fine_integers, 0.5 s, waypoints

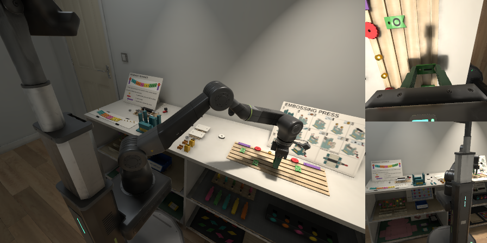R 489 -558 59, 0 0 -100, -100 -5 0, 45. Base. Camera -310 -474 654, 75 45 -49, 52 -85 1
48925,-55757,5944,22769,-21618,78,4481,0,0,0

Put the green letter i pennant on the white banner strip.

51308,-36416,8935,22768,-21604,-51,3481,3,-21,-1
